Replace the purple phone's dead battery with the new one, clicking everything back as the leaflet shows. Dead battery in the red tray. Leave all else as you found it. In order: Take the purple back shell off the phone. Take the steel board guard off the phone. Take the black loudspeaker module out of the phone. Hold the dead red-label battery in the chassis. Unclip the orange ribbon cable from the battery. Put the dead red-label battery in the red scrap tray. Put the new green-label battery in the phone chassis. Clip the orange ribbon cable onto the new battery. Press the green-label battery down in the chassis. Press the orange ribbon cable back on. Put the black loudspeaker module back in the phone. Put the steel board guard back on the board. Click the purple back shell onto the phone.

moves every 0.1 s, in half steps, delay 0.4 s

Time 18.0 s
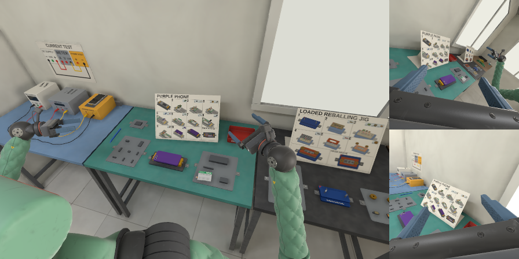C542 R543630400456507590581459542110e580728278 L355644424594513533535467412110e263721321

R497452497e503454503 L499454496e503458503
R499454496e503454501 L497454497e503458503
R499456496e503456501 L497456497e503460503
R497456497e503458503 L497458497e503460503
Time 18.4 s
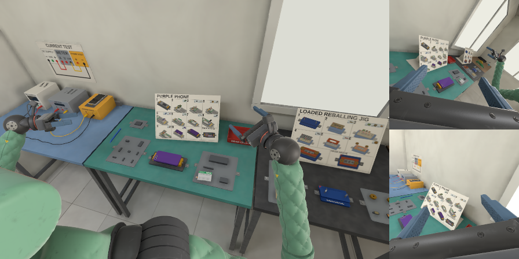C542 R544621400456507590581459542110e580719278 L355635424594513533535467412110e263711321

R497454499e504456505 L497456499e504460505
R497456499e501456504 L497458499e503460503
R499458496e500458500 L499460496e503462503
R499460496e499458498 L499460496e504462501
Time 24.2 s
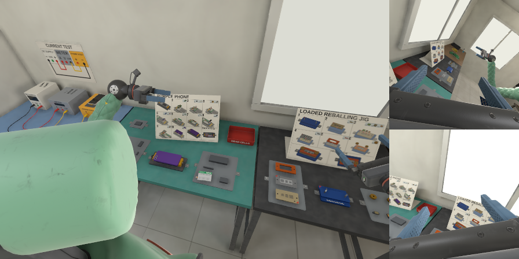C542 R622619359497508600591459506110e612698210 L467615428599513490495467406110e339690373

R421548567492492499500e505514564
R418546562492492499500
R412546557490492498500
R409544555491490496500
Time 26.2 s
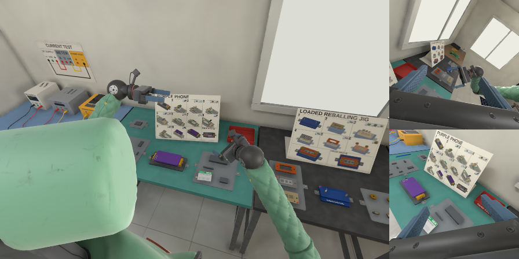C542 R522667404464553577572464559110e597714278 L467615428599512490494467406110e339690373

R412550535475478493500e449494588
R413552543477478494500e447490588
R417552544476478496500e444490585
R419552544476478496500e440488583
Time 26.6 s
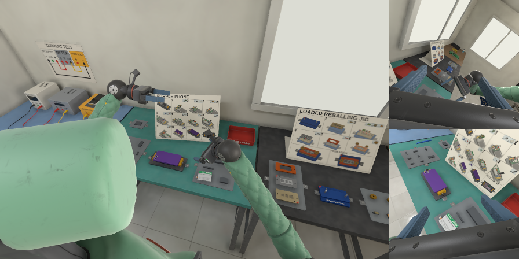C542 R499678406455567559559473576110e588714294 L466615429599512490494467406110e339690373

R419550544479480494500e437486580
R419550542481482494500e433484575
R423550541481484494500e433484567
R434544537484486497500e439486556
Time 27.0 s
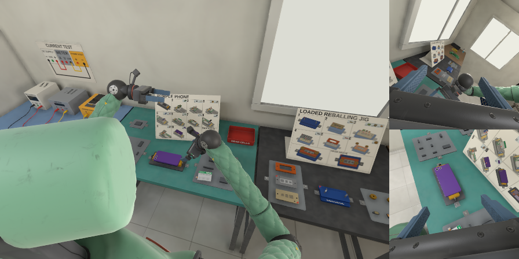C542 R481690416450578537545486588110e576712312 L467615429599512490494467406110e339690373

R446538531490490498500e449490544
R462532521e460496527
R473524515500498500500e471498515
R482516509500500500500e478498510
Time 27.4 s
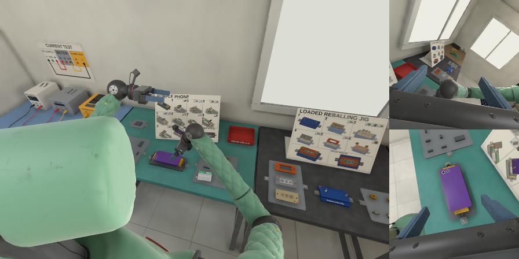C542 R464701426449584519533498594110e563709326 L466615429599512490494467406110e339690373

R491508504e486500508
Re491500504
hold
hold
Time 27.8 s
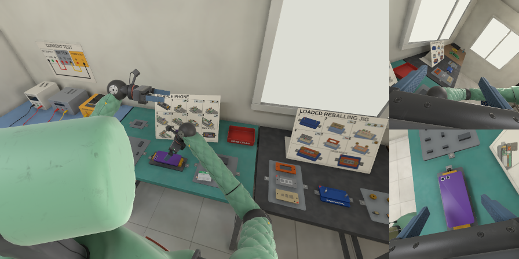C542 R457707430449585516530500595110e557709330 L467615428599512490494467406110e339690373

hold
hold
hold
R503496496
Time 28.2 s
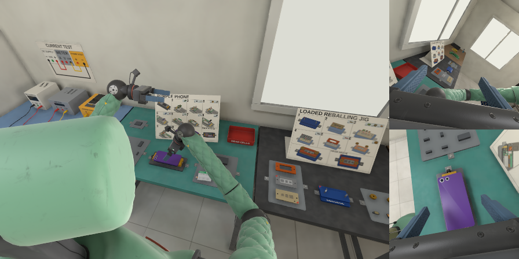C542 R456708431450585516531500595110e556709330 L466615428599512490494467406110e339690373

hold
R503494496
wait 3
R492506499500498500478
R484518501
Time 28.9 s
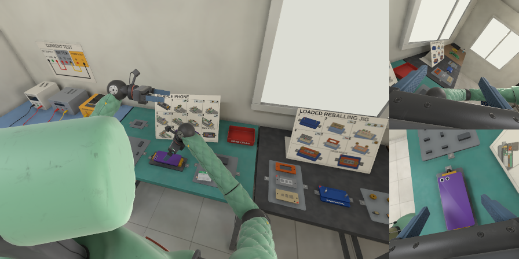C542 R457708430450585516531500595110e557709330 L467615428599512490494467406110e339690373

R477534504500498500500
R475544504500496500500
R484544501
R492536499
R500522498
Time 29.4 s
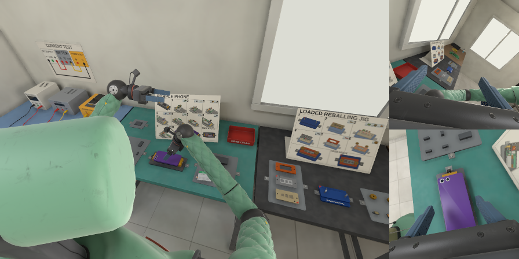C542 R453712431450585515529500596088e555710330 L466615428599512490494467406110e339690373

R500508498e488506500
hold
hold
hold
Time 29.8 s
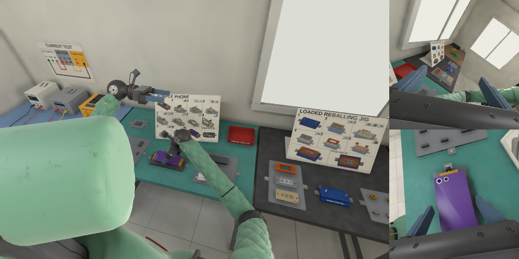C542 R451720432449585514528501596088e553711329 L467615429599512490494467406110e339690374

hold
R503496496502500500460
R503496496502500500460
R500498498500500500460
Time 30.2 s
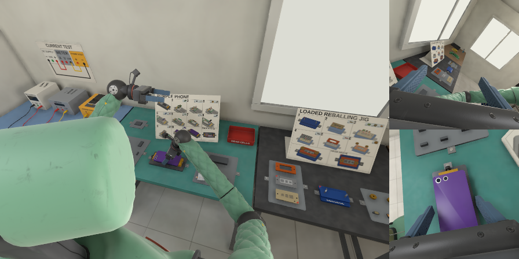C542 R451721432449585515528500596088e552712328 L466615429599512490494467406110e339690374

R500498498500500500490
R500496498500500500490
R500492498500500500490
R500488498
R500480498
R500472498
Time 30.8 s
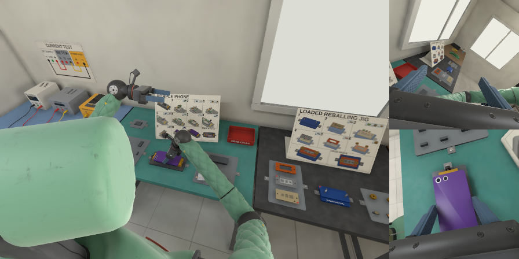C542 R451721432449585515528500596074e552712328 L467615428599512490494467406110e339690374

R501470496
R502472498
R506470513
R509470530
R513476551e481472539
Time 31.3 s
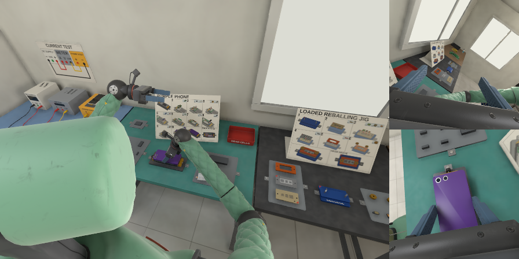C542 R451717432449585515528500596074e553711329 L466615428599512490494467406110e339690374

R514482566e476468544
R517494574e475464546
R519510577e476466544
R517532564e476478532
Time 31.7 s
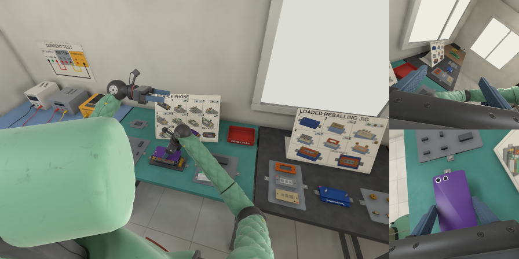C542 R452712436449585515528500596074e552707335 L467615429599512490494467406110e339690374

R512548547e476488520 L503496496
R509554528e480498509
R505552515e481502503
R503542505e484504501
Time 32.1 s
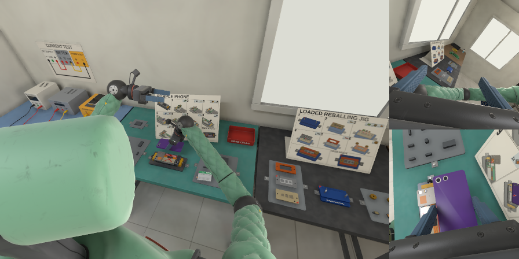C542 R455713453449585514528501596074e548701342 L466615429599512490494467406110e339690374

R502528500e487502502
R501518496e489502504
R501508496e489498506
Re489496506
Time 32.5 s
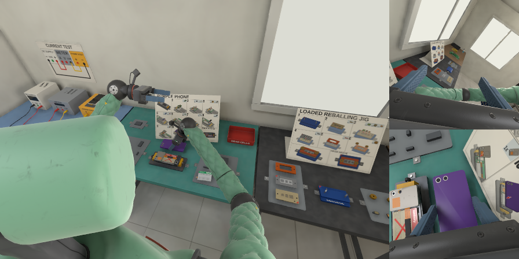C542 R457725459449585515528500596074e546702342 L467615429599512490494467406110e339690374

hold
hold
hold
R500500498500500500510
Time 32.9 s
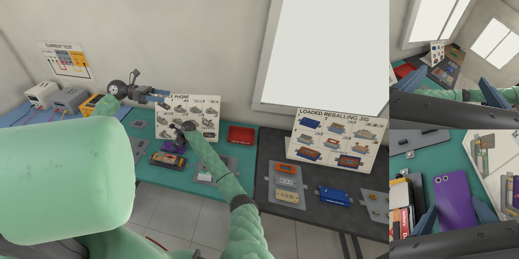C542 R457728459449585515528500596074e545702341 L467615429599512490494467406110e339690374

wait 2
R500498498
R500492498
R503488496
R501480496
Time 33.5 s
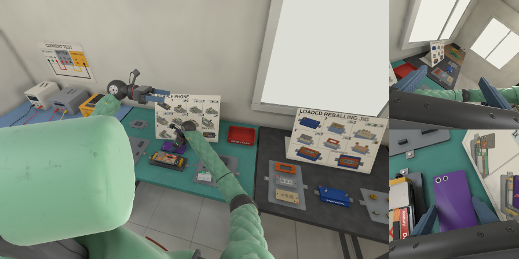C542 R457729459449585515528500596084e545702341 L467615428599512490494467406110e339690374

R499468496
R496454491
R491444484
R479442470e492496509
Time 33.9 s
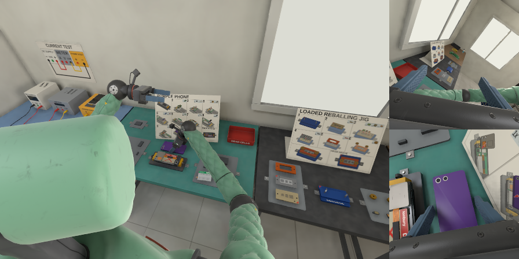C542 R457728459449585515528500596084e546702342 L467615429599512490494467406110e339690374

R466440453e487504502
R454454439e485512493
R448470430e484516487
R450492428e483524481
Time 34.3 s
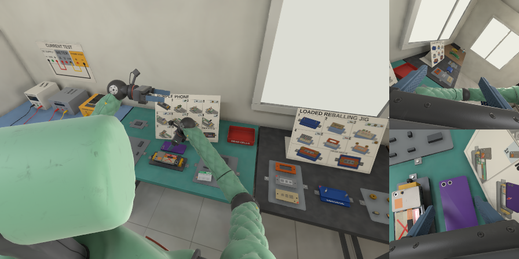C542 R455718457449585515528500596084e547701343 L467615429599512490494467406110e339690374

R457508437500500502500e482526478
R466522453
R479532472
R492532486
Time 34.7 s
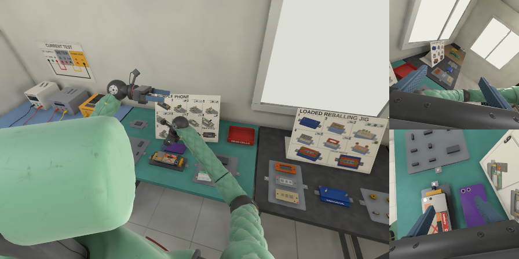C542 R445711444450585515528500596084e545705339 L466615428599512490494467406110e339690374

R499528494
R501518496
R501510496
hold
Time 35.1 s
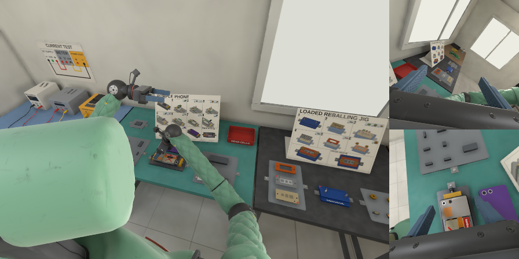C542 R439716436449585515529500596084e543709334 L467615429599512490494467406110e340690374

hold
R502498498
hold
hold
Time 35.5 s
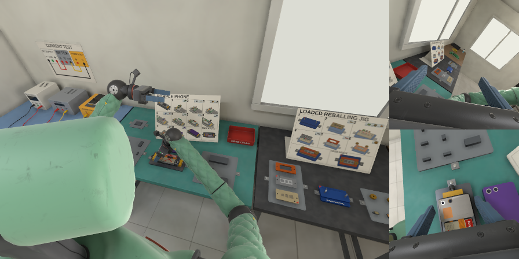C542 R438720435449585515528500596084e544710333 L467615429599512490494467406110e340690374

R500496498502500500460
R500496498502500500460
R500496498500500500460
R501496496500500500490
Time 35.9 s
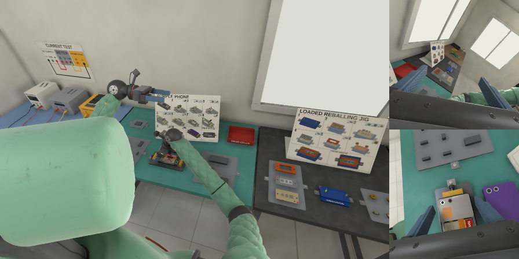C542 R439721435449585515528500596084e544710333 L467615429599512490494467406110e339690374

R501494496500500500490
R501490496500500500490
R501484496
R503478496
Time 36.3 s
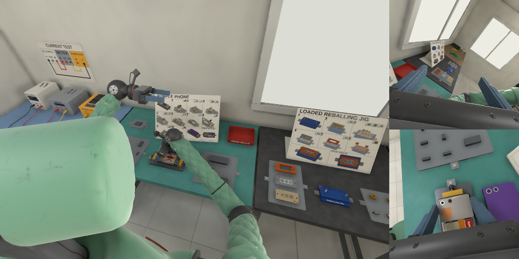C542 R439721435449584516528499596068e544710333 L467615429599512490494467406110e339690374

R494472497e486492512
R481466492e477492514
R462460485e468490519
R445456478e459490523
R428464473e449492521
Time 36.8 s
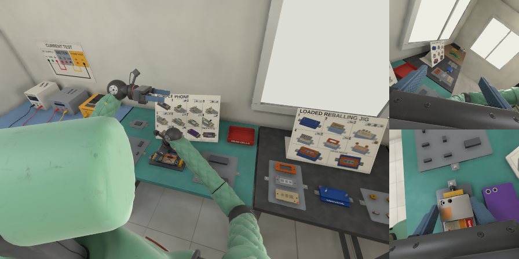C542 R439718435449585516528499596068e543709334 L467615428599512490494467406110e339690374

R413480466e438498515
R417508467e440506503
R434546474e453514489
R460568483e471518481
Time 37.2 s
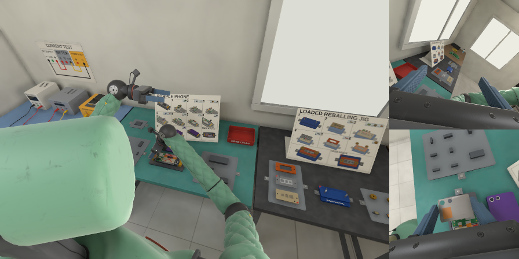C542 R429710432449585516528499596068e536708338 L466615429599512490494467406110e339690374

R481568491e483518481
R493560495e489516484
R499544496
R501528496
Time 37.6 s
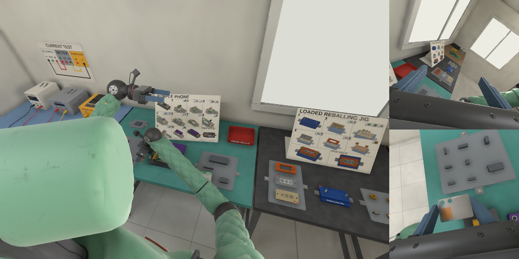C542 R413715427449585515528500596068e527711336 L466615429599512490494467406110e340690374

R500514498
hold
hold
R502500498500500500512
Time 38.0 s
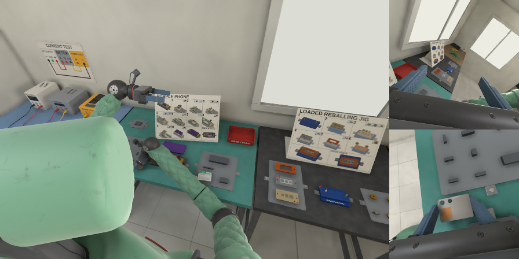C542 R411728426449585515528500596068e527714332 L467615429599512490494467406110e340690374

hold
hold
hold
R501494496
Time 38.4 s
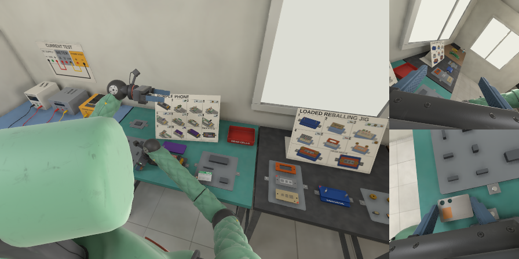C542 R411729426449585515528500596068e527714332 L467615428599512490494467406110e340690374

R501490496
R502484498
R506470499
R513458498
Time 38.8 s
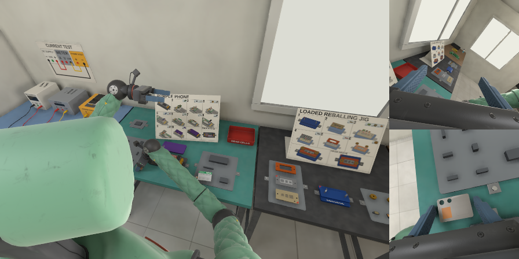C542 R411729426449585515528500596080e527714332 L467615429599512490494467406110e340690374

R531448497
R551444499e527488509
R579444500e542490504
R597454501e559490501
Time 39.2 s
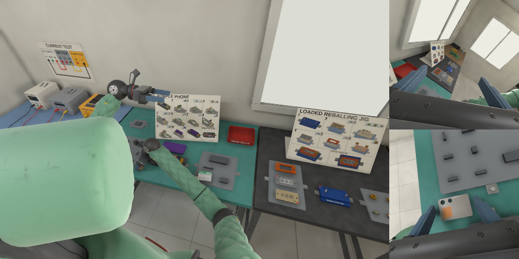C542 R412725426449585515528500596080e528713333 L467615429599512490494467406110e340690374

R609464502498500498500e570490496
R611474502e569490492
R611486502e570492486
R611494502e568492482
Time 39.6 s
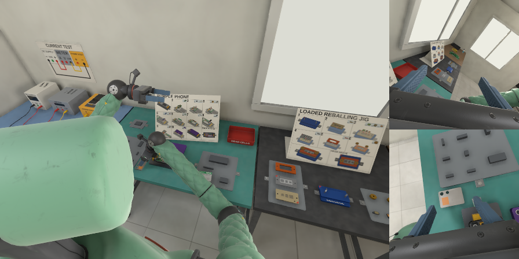C542 R425714426449585516529499596080e538711333 L467615429599512490494467406110e340690374

R604506501500500498500e563494479
R586516499e549498478
R559528501
R537538499
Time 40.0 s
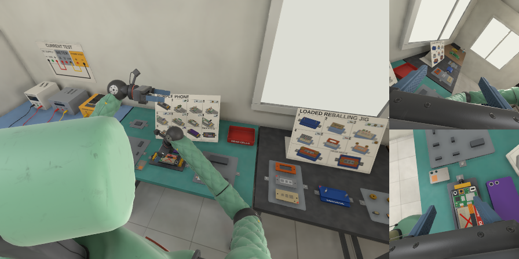C542 R448710427450585515528500596080e555710329 L467615429599512490494467406110e339690374

R516534499
R506524499
R500514498
R501508496
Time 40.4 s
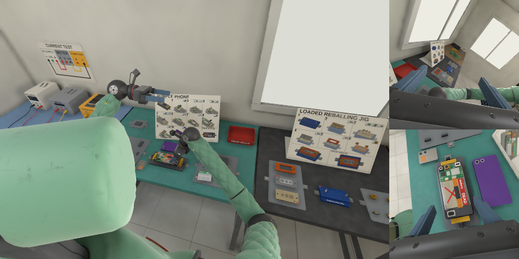C542 R465715427450585515528500596080e563711323 L467615428599512490495467406110e339690374

hold
hold
hold
R500496498500500500460
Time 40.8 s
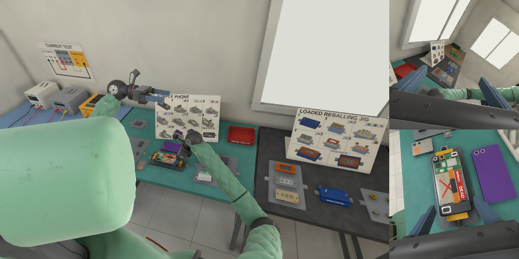C542 R466720427450586515528500596080e564712322 L466615429599512490494467406110e339690374

R500496498500500500460
R500498498500500500460
R500498498500500500460
R500496498500500500490
R500494498500500500490
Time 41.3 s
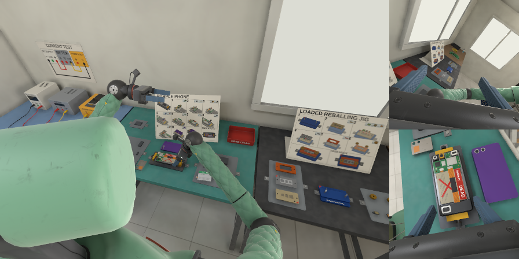C542 R466720427450586515528500596078e564712322 L467615429599512490494467406110e339690374

R500490498500500500490
R500482498
R503476496
R506468489e497496508
R512464480
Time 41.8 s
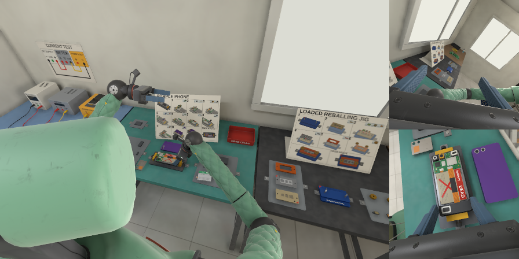C542 R466720427451586515528500596068e564712322 L467615429599512490494467406110e339690374

R521466461
R530472447
R537486431
R540506428e536516446
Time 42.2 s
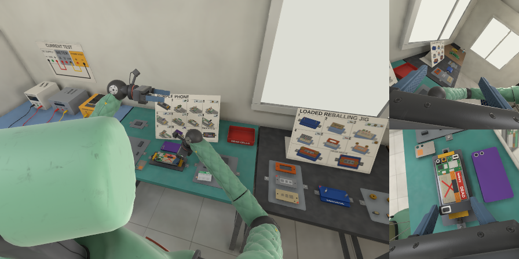C542 R467714425451586515529500596068e565711322 L467615429599512490494467406110e339690374

R536532435e529520440
R525550450e520520445
R516558468e512516457
R509554483e503514472
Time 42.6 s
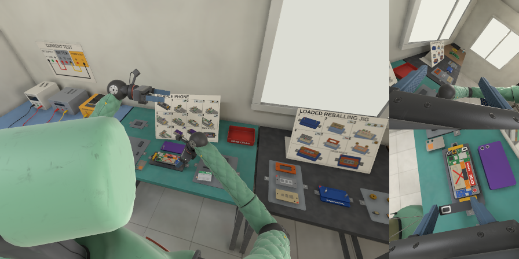C542 R474712412451586515529499596068e574713313 L467615428599512490494467406110e339690374

R503544492
R503530496
R503516496
R503508496
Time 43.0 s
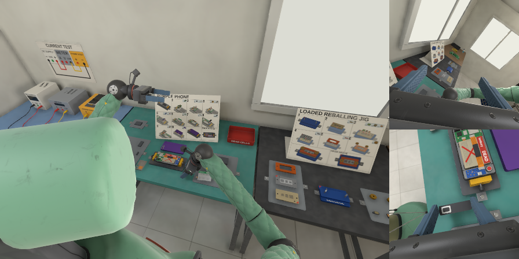C542 R478723405451586515528500596068e577717302 L466615429599512490494467406110e339690373

hold
hold
hold
R500500498500500500510
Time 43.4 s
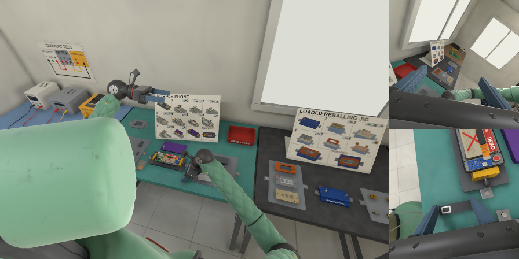C542 R478728405451586515528500596068e578718300 L467615429599512490494467406110e339690374

hold
hold
R500498498
R500492498
R500488498
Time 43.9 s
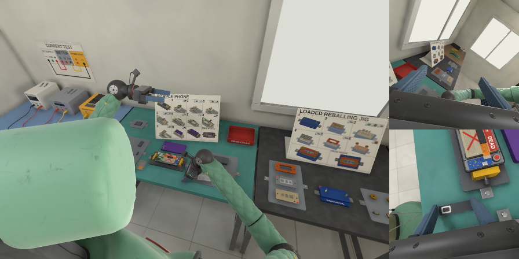C542 R478729405451586515528500596078e578718300 L467615429599512490494467406110e339690374

R500480498
R500466500
R495448505
R488434512e484486544
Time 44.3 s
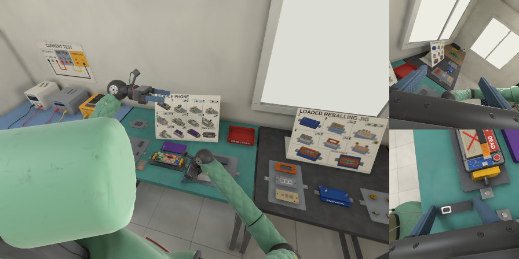C542 R478728405451586515528500596078e578718300 L467615429599512490494467406110e339690374

R472432530e467484561
R454440551e449480578
R441460567
R433482575
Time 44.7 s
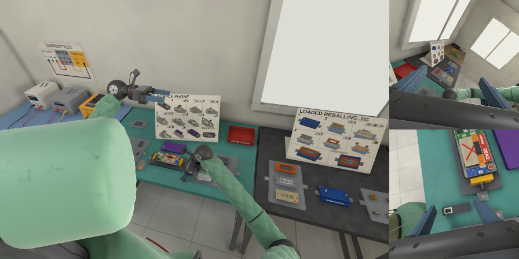C542 R477718407451586515528500596078e577716305 L467615429599512490494467406110e339690374

R438500570502500502500
R449510558e440490548
R462516544
R470518531
